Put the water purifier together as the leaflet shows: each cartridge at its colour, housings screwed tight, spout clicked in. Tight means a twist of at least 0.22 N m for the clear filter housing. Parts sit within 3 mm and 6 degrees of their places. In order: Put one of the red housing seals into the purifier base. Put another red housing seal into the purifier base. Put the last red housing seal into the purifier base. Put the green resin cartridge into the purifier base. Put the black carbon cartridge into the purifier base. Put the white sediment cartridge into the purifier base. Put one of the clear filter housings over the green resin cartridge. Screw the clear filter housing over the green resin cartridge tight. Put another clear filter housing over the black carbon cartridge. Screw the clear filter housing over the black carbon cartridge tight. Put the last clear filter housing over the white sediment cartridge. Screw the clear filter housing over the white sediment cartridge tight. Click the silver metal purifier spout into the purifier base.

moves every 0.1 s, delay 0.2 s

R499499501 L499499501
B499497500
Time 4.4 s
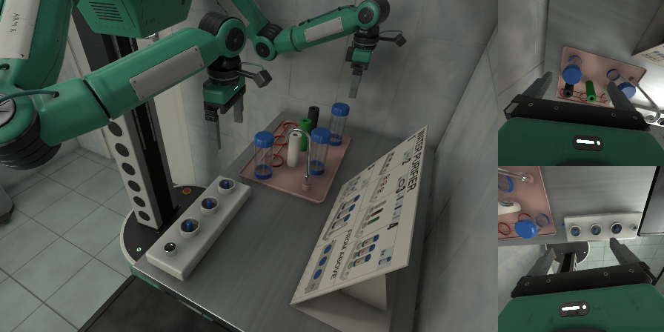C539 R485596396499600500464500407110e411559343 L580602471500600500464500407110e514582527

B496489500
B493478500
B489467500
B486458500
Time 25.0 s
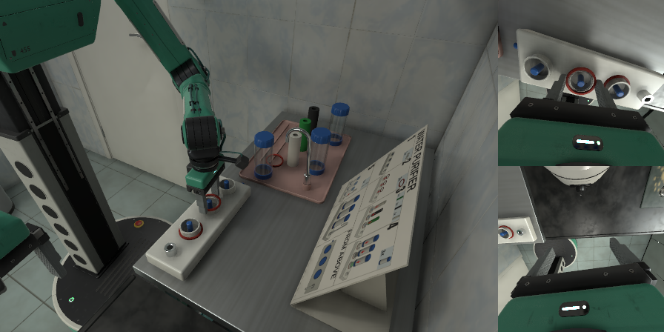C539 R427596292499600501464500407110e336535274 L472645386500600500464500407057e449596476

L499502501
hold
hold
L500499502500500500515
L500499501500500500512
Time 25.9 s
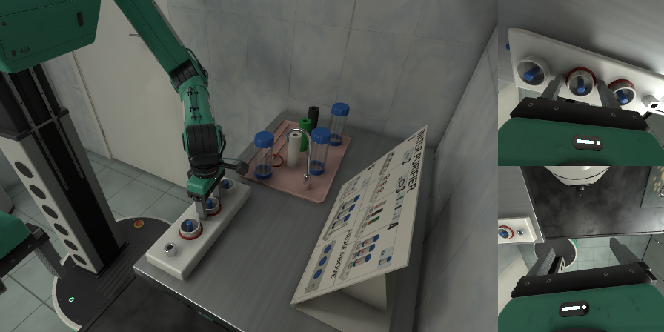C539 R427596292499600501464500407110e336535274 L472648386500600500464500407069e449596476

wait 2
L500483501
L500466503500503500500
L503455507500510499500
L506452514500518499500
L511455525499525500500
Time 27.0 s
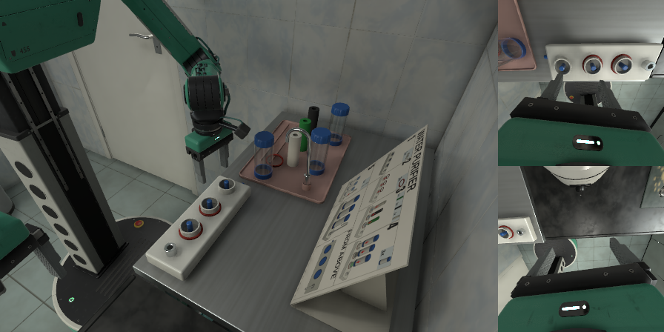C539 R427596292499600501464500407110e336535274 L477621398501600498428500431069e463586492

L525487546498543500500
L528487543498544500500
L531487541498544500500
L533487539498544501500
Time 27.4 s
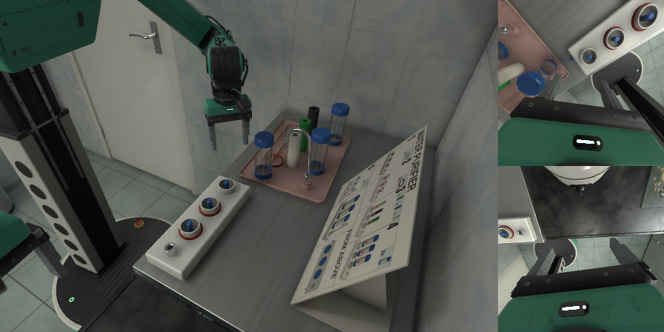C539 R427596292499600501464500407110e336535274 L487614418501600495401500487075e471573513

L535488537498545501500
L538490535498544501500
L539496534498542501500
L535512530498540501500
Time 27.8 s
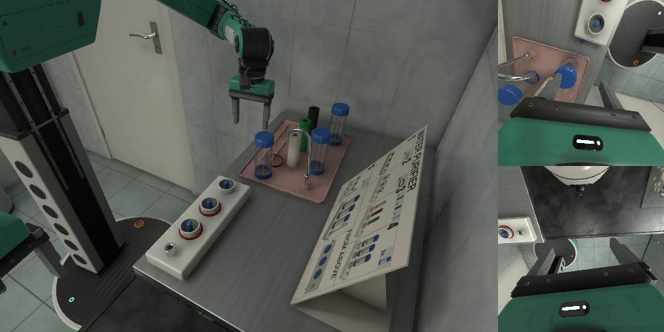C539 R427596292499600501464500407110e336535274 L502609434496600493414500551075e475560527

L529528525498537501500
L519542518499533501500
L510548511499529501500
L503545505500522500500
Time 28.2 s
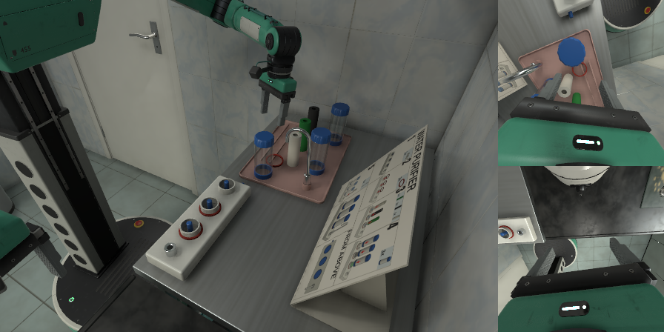C539 R427596292499600500464500407110e336535274 L517617446490599495456500590075e475557529

L500536502500514500500
L499520501500507500500
hold
hold
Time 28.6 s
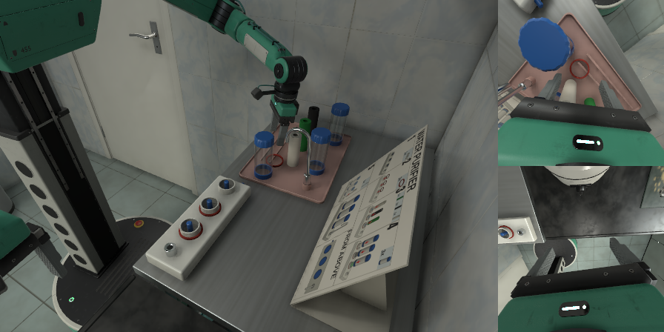C539 R427596292499600500464500407110e336535274 L518635448487599498484500599075e475561525

hold
L499512500
L498525499
L498535499
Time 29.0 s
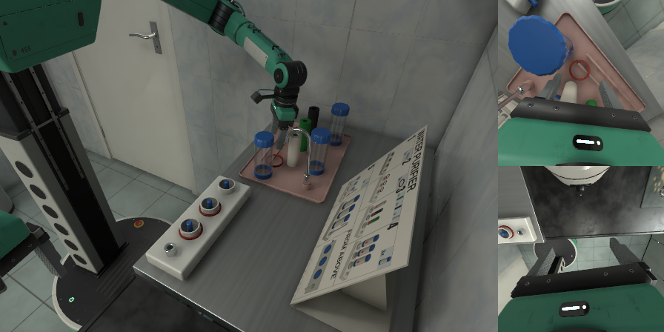C539 R427596292499600500464500407110e336535274 L519636448488599498484500599075e474562525

L499537500
L498531501
L499521500
L499510501
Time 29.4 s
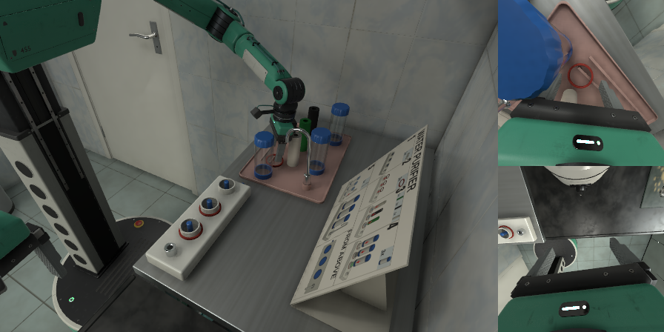C539 R427596292499600500464500407110e336535274 L518651447487599498485500599075e472568520

hold
L500499501
L500499501500501499474
hold
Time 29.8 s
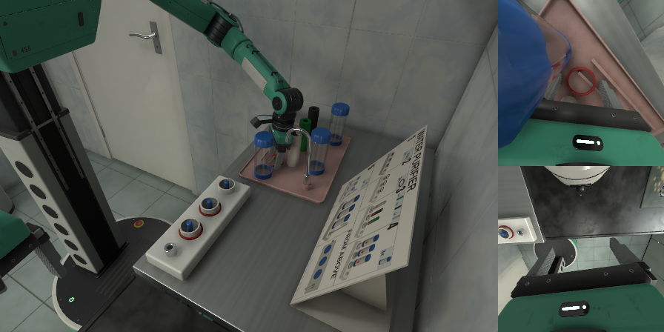C539 R427596292499600500464500407110e336535274 L518655447488599498484500599075e472569519

L499499501500500500500
hold
hold
hold
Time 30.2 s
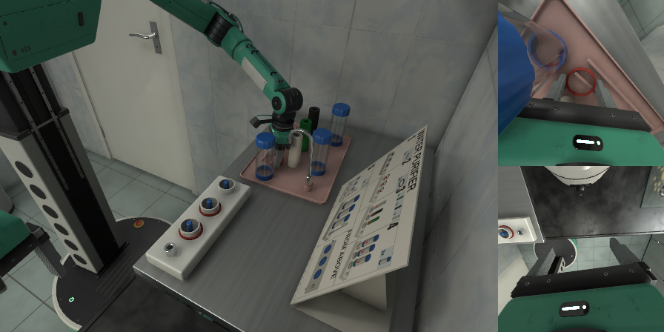C539 R427596292499600500464500407110e336535274 L518655447488599499485500599058e472569519

L500483501500498500500
L500466501500494500500
L500453500499486500500e506483514
L499449500500479500500
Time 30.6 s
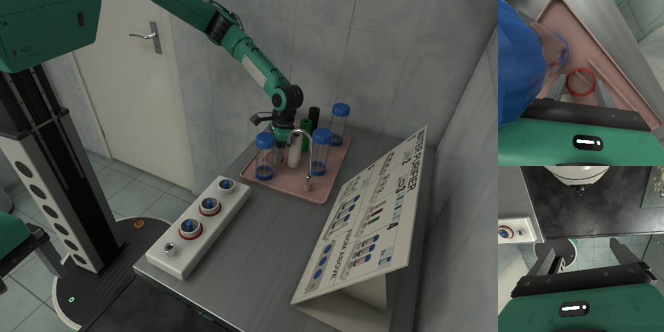C539 R427596292499600501464500407110e336535274 L518648447488599498481500598058e473567521

L499446499500473500500
L498446498500468501500
L494447494500463501500
L489450488500460501500
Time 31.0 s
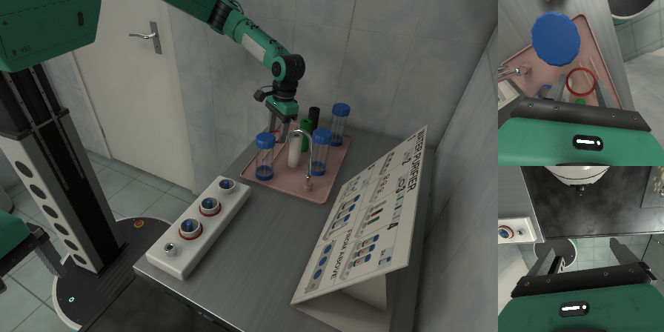C539 R427596292499600501464500407110e336535274 L518625446491599493445500583058e474560529

L480461477500458500500
L472474469500457500500
L467491463500456501500
L466505462500455501500
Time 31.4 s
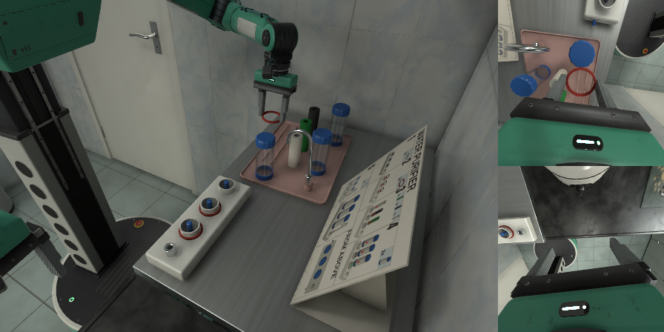C539 R427596292499600500464500407110e336535274 L510608437497599489406501535058e473560528

L465514462501456500500
L465517463500458500500
L466520465500460500500
L468524467500463500500
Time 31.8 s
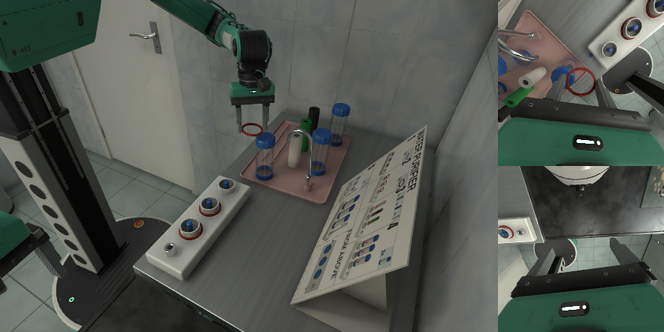C539 R427596292499600501464500407110e336535274 L496613420504599489405500470058e470573516

L471531470500467500500
L475537475500472500500
L484537485500479499500
L491532493499486499500
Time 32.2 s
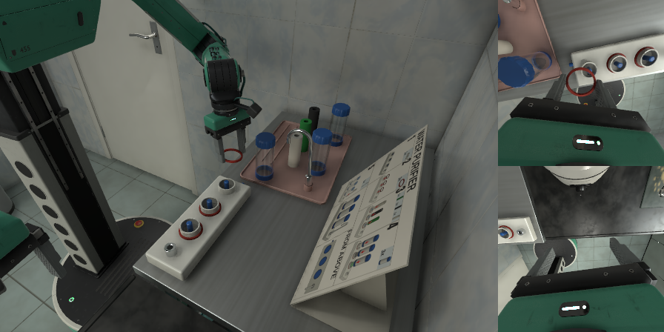C539 R427596292499600501464500407110e336535274 L484626407508599492431500428058e461586502

L496518498499493500500
L499506501
hold
hold
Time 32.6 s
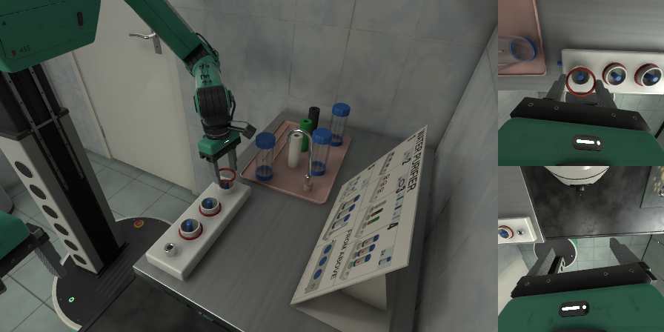C539 R427596292499600500464500407110e336535274 L482635404510599493441500419058e456590499

L500508501502500496500
L501517501504500493500
L500519501
L500516501
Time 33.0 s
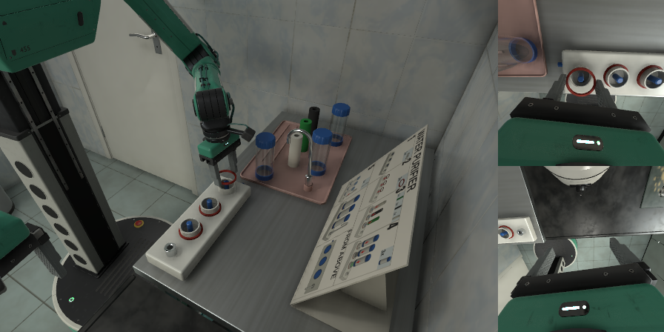C539 R427596292499600501464500407110e336535274 L482639404515599496441505419058e456591498

L500515501
L499514502
L499508502
L499502501500500499500
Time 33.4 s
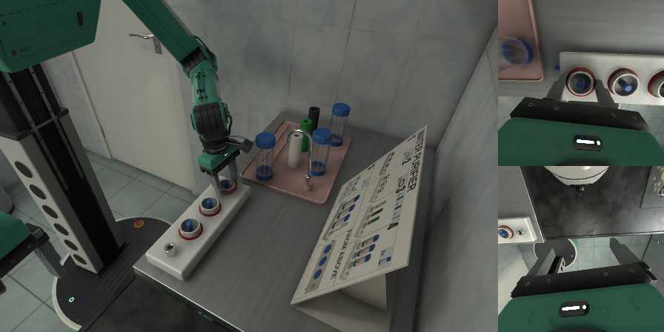C539 R427596292499600501464500407110e336535274 L482646404515599497441506419058e454592498

hold
hold
L499501501500500500514
L499501501500500500512
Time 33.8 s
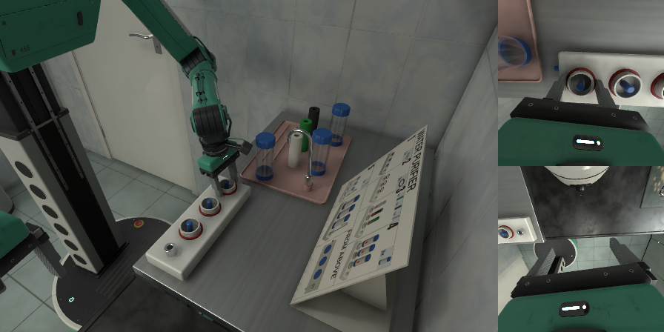C539 R427596292499600501464500407110e336535274 L482647404516599496441506419058e453592498

hold
hold
hold
hold
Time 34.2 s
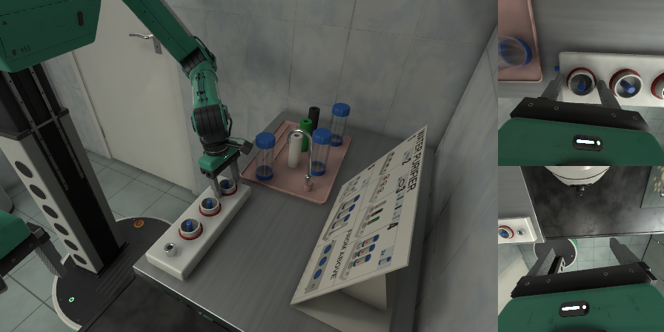C539 R427596292499600501464500407110e336535274 L482647405516599496441506419069e454592498

L499486500e507496499
L499470501e511493499
L502457504e513490500
L504452508501499501500
L508452514501499502500
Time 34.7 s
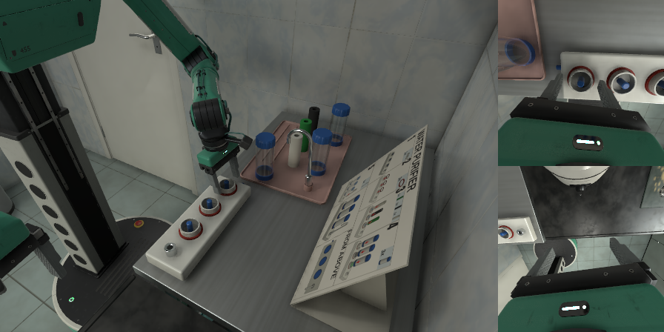C539 R427596292499600501464500407110e336535274 L482638405516599496441506419070e457590499

L512457521500500502500
L518466530500500502500
L523477537501500503490
L526487541501500503500
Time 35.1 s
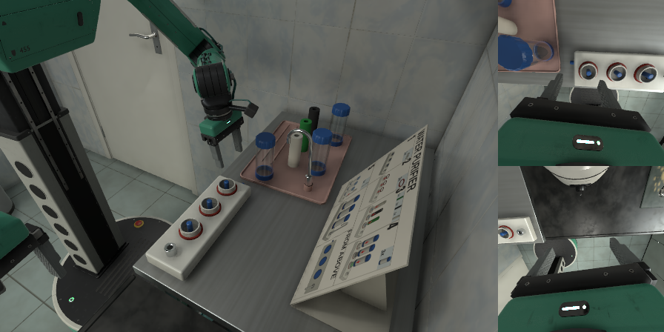C539 R427596292499600501464500407110e336535274 L486619411514599496441505419070e462584505

L527495542501500503500
L529498542501500503500
L531499541500500503500
L533499539500500502500
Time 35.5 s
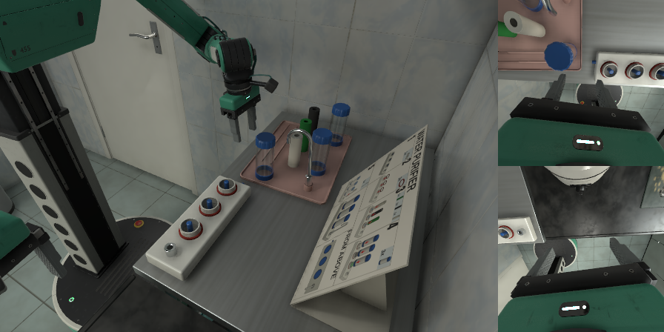C539 R427596292499600501464500407110e336535274 L498614429509600498441504419060e464578518

L535499537501499502500
L538499534501499502500
L539499532500500503500
L540499531500500502500
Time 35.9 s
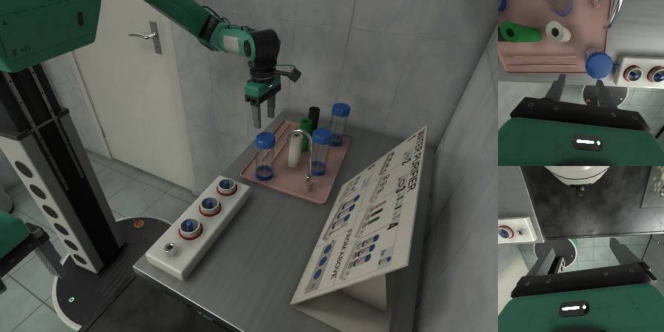C539 R427596292499600501464500407110e336535274 L513614445505600499442502419060e465572527

L542498529501500502500e512485501
L542499528
L541500526500500501500
L533506521
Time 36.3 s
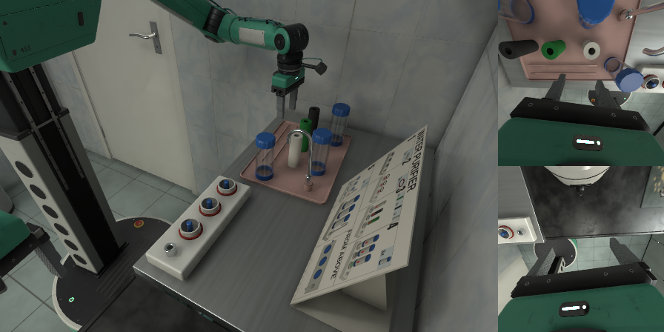C539 R427596292499600500464500407110e336535274 L531614458501600500441500419060e469566529

L522511516500500500500
L510509509
hold
L499499500
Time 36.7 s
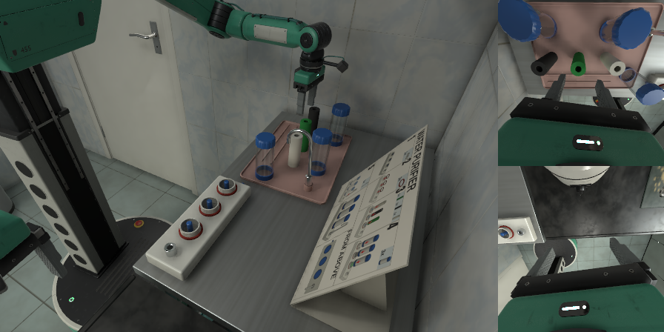C539 R427596292499600500464500407110e336535274 L544618467500600499441499419060e472564527

hold
L500501500
L501512500
L501524499
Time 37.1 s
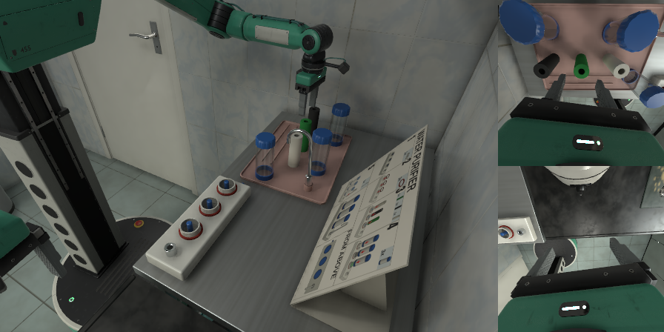C539 R427596292499600500464500407110e336535274 L544618467500600500441500419060e472564526

L501534498
L500538499
L499531500
L499521501
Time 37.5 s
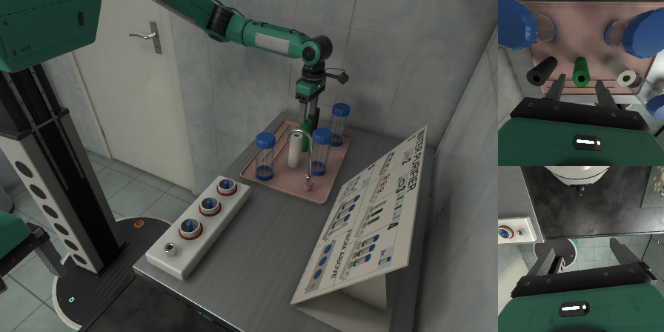C539 R427596292499600500464500407110e336535274 L545630466500600500441500419060e471569522

L499510501
hold
hold
L500499501500500500468
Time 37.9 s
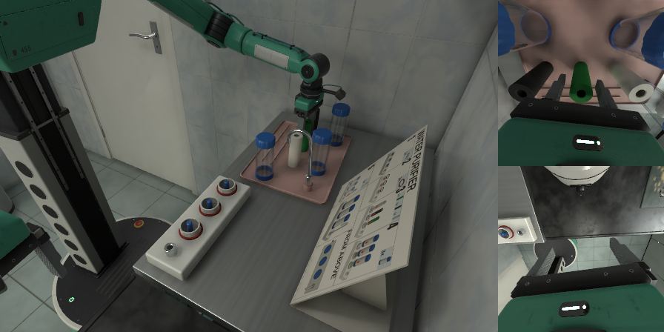C539 R427596292499600500464500407110e336535274 L545638466500600500441500419060e470570521

hold
L499499500
hold
hold
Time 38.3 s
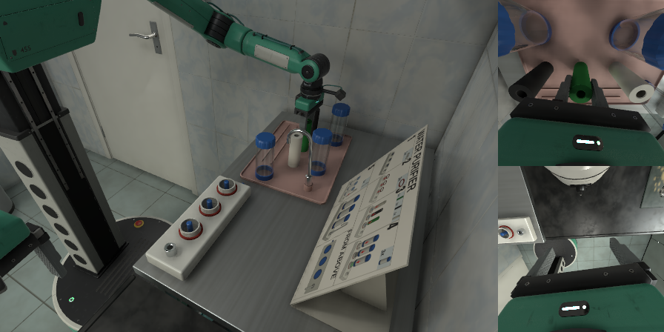C539 R427596292499600500464500407110e336535274 L545638466500600500441500419037e470570521

hold
L499487501
L497477500
L484476494
L469481488
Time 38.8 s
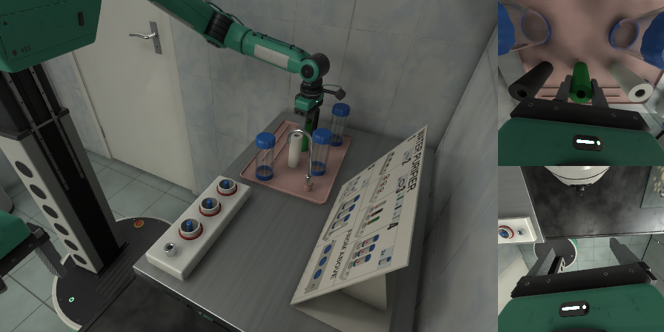C539 R427596292499600501464500407110e336535274 L545634466500600500441500419037e470569522

L459487484
L453491482e490505511
L451493481
L451493480
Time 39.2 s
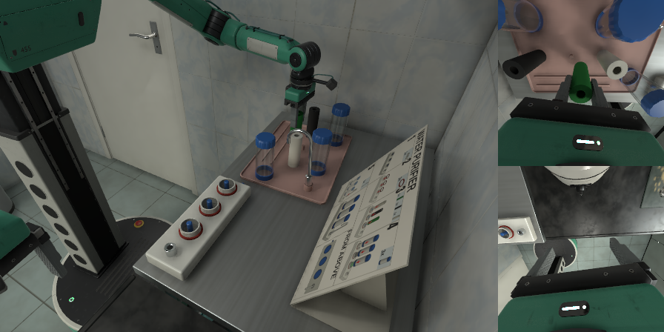C539 R427596292499600500464500407110e336535274 L531627460501600500441500419037e465571528

L451494479
L452493479
L453493477
L454493474
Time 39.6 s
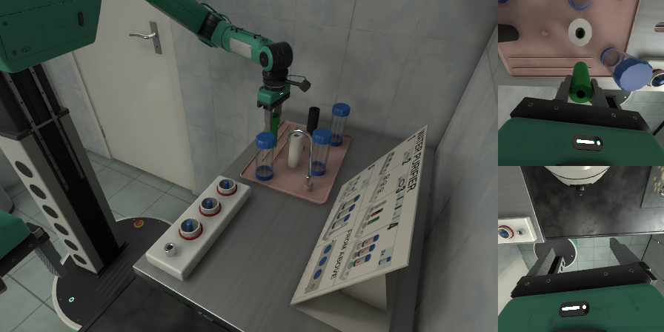C539 R427596292499600501464500407110e336535274 L510625451501600500441500419037e461574530

L457493470
L460493467
L462493464
L465492462501500500500
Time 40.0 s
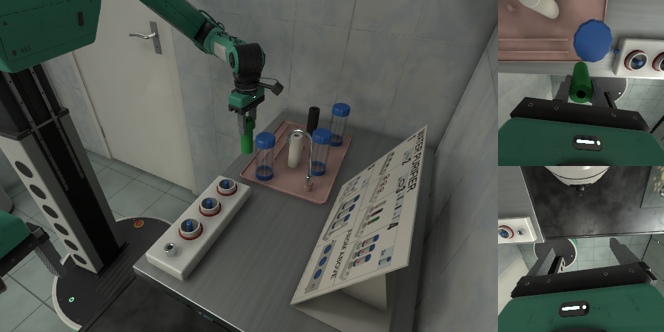C539 R427596292499600500464500407110e336535274 L491621438500600499441500419037e459580524

L470492459e509506462
L474492456e521493463
L478493455e522491460
L480493454499500501500e519492456
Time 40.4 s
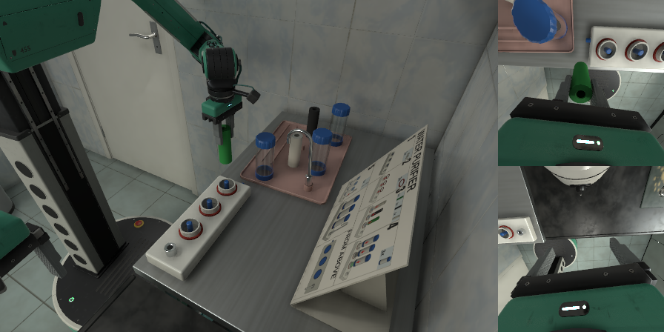C539 R427596292499600500464500407110e336535274 L477619420501600501441501419037e463583508

L483492452e516492453
L486492452e511492451
L486493451e511488450
L487493451e508487450
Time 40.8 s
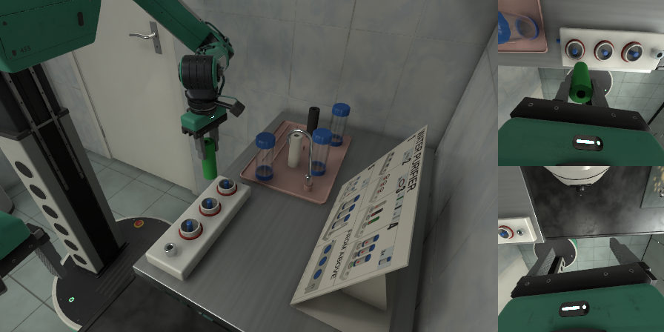C539 R427596292499600501464500407110e336535274 L470616399500600500441500419037e470580488

L488492451
L488494453
L489501461
L492507472
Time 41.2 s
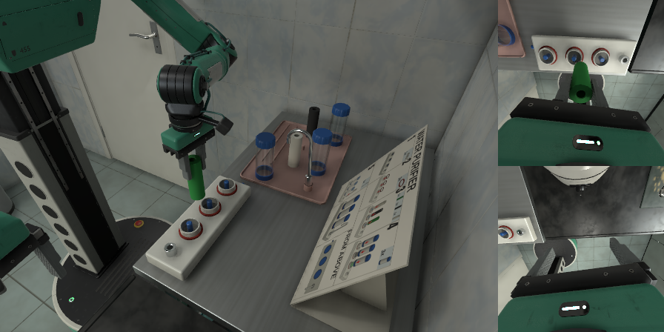C539 R427596292499600500464500407110e336535274 L465613377499600500441500419037e471576466

L496506486
hold
hold
hold
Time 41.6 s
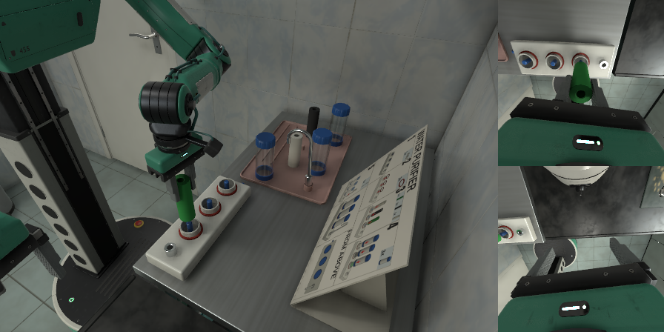C539 R427596292499600501464500407110e336535274 L462615366500600500441500419037e468576459

hold
hold
L499509501
L499518502
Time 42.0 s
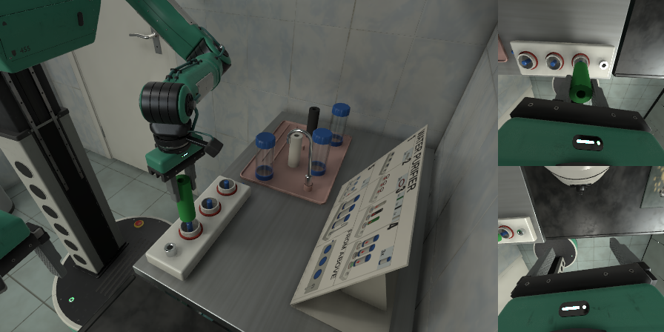C539 R427596292499600501464500407110e336535274 L462615367500600500441500419037e468576459

L499521502
L500520502500500499500
L500519502
L499516502
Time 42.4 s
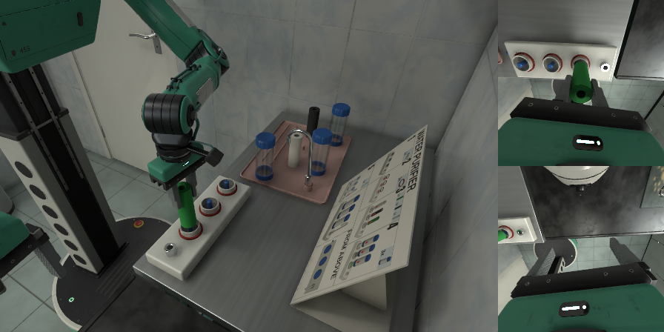C539 R427596292499600501464500407110e336535274 L462623367500600500441500419037e466578460

L499509501
hold
hold
hold
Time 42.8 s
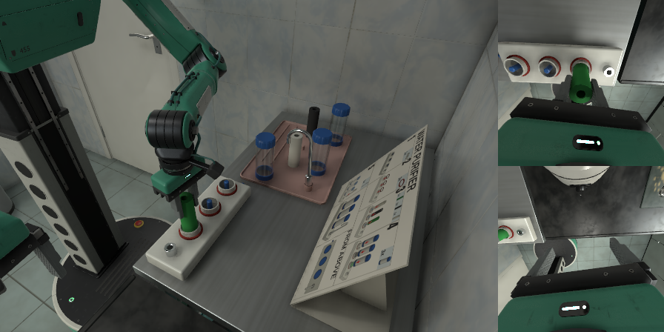C539 R427596292499600501464500407110e336535274 L462629367500600500441500419037e465580460

hold
L500500502
hold
hold
L499500502
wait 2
L500500502500500500519
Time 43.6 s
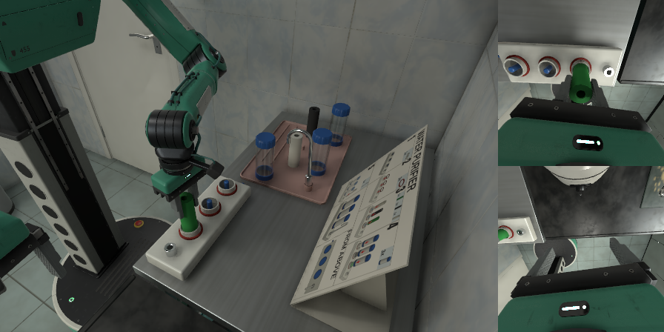C539 R427596292499600501464500407110e336535274 L462629367500600500441500419037e465580460

hold
hold
hold
hold
hold
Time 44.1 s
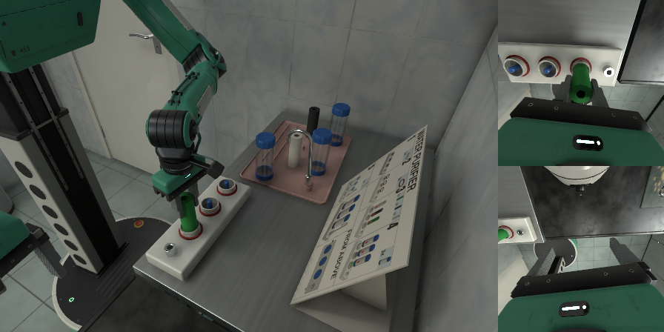C539 R427596292499600501464500407110e336535274 L462629367500600499441500419037e465580460

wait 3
L499499501
hold
hold
L499484501e506493497
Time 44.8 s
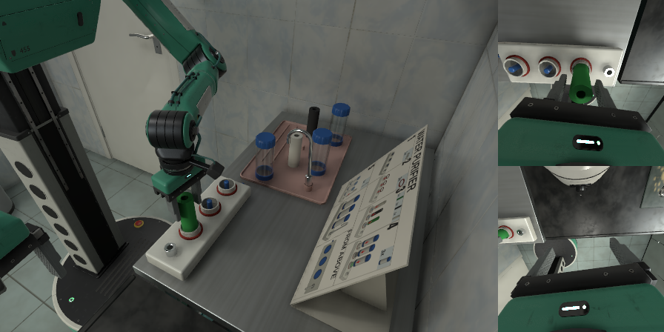C539 R427596292499600501464500407110e336535274 L462629367500600500441500419056e465580460

L500468503
L507462511
L515465521
L524476531
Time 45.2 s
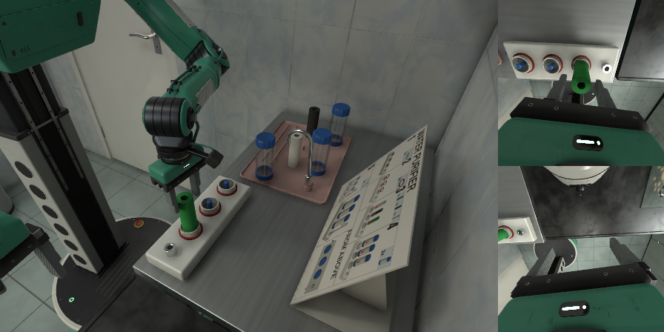C539 R427596292499600501464500407110e336535274 L463619369501600500441500419056e468576461

L530489539500500501504
L532498543
L532501543
L532502542e510491539
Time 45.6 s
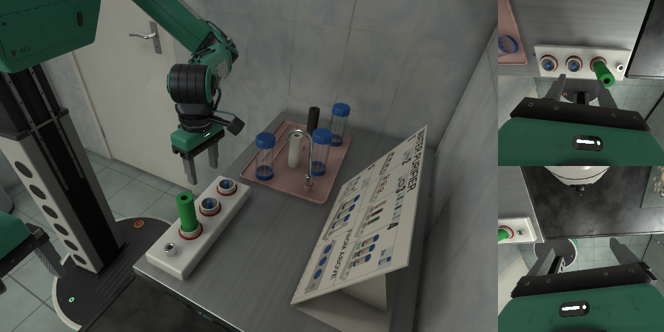C539 R427596292499600501464500407110e336535274 L475612384500600499441499419060e474574476

L532502542
L532501542
L532502543
L532502543
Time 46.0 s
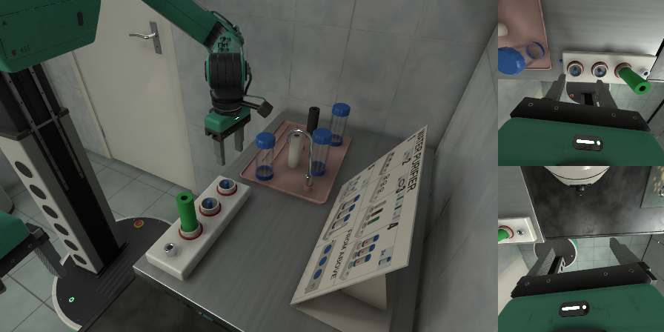C539 R427596292499600501464500407110e336535274 L489614402500600500441499419060e477571494

L532502543
L532501543
L532502542
L532502542
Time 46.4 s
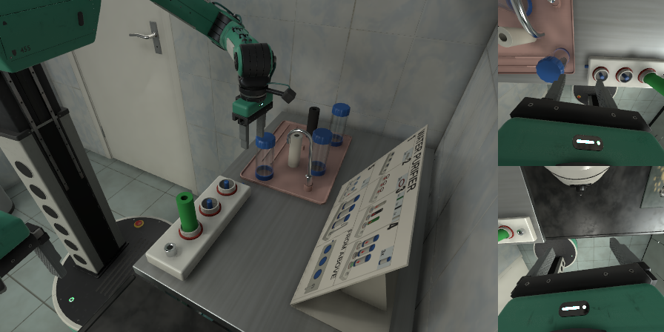C539 R427596292499600501464500407110e336535274 L503615421500600500441500419060e477567510

L532502543e500486527
L532501543
L532501543
L532501542
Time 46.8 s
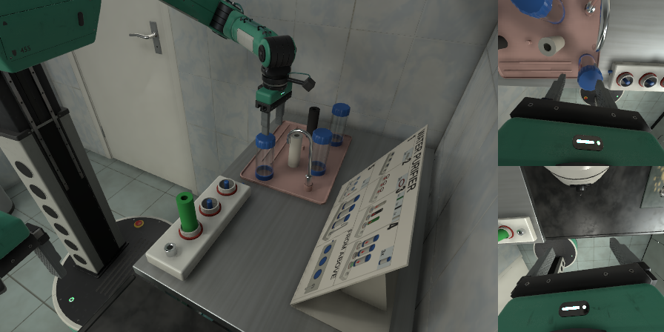C539 R427596292499600501464500407110e336535274 L517616439500600500441500419060e476561523

L532502542
L532502542
L532501543
L532501542
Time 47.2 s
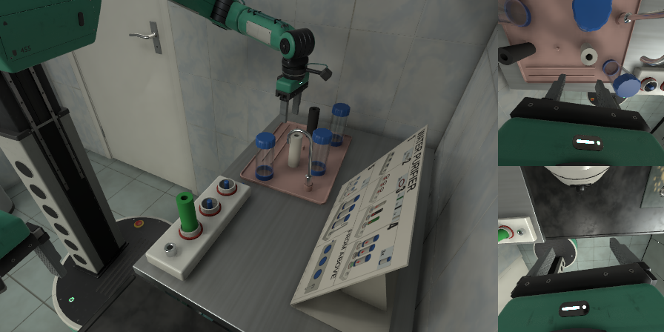C539 R427596292499600500464500407110e336535274 L532617457499600500441500419060e474557531

L532501542
L531501542e502490505
L531501541e503490503
L527501536
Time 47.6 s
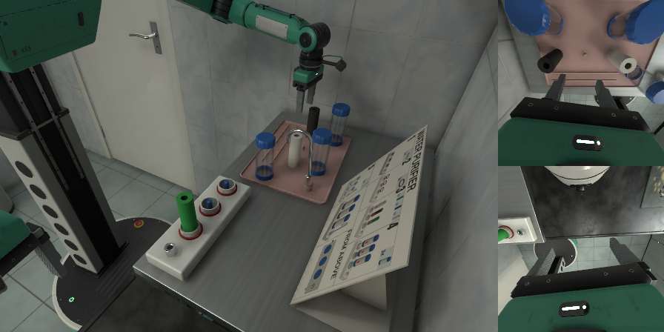C539 R427596292499600500464500407110e336535274 L546618475499600500441499419060e474553535

L521501529
L512500517
L503499506500500499500
hold
